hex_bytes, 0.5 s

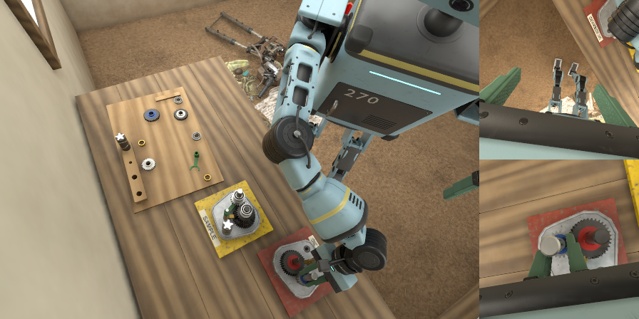R 259 764 48, -44 87 -23, -47 0 88, 22. L 517 443 161, 0 100 0, -94 0 34, 110. Base. Camera 1624, 8 88 47, 100 -9 0

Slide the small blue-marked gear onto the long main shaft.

7F4800820800800800B59800800800800800800000800800800
